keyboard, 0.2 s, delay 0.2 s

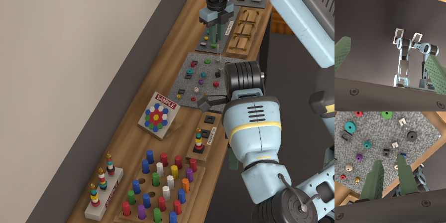R 114 1074 1599, 0 100 -1, 81 1 58, 21. L 124 947 944, 0 100 0, 30 0 95, 110. Base. Camera 2040, -3 66 75, 100 5 0

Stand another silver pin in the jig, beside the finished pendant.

R> d2 f15 w11 q3
